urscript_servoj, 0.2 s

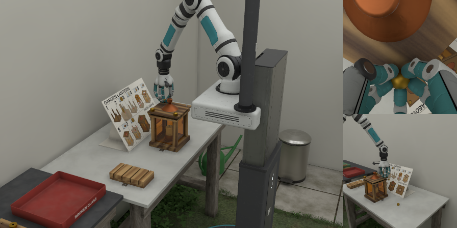R joints 24 35 112 0 33 -7, 507 -194 222, 0 0 -100, 96 -28 0, 19, tips 0 -17 146, 16 -5 146, 11 14 146, -10 14 146, -16 -6 146. Torso joints 839. Base. Camera -486 1676 1073, 41 -81 -41, -89 -45 -1
servoj([0.4110, 0.6123, 1.9556, 0.0008, 0.5771, -0.1237])
rq_move(225)
set_thumb([0.000, -0.017, 0.146])
set_index([0.016, -0.005, 0.146])
set_middle([0.011, 0.014, 0.146])
set_ring([-0.010, 0.014, 0.146])
set_little([-0.016, -0.006, 0.146])
set_torso([0.839])
set_base([0.000, 0.000, 0.0000])

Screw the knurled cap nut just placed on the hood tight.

servoj([0.4121, 0.6125, 1.9546, 0.0039, 0.5786, 0.3348])
rq_move(249)
set_thumb([0.000, -0.006, 0.141])
set_index([0.002, -0.001, 0.138])
set_middle([0.001, 0.003, 0.138])
set_ring([-0.002, 0.001, 0.138])
set_little([-0.003, -0.001, 0.138])
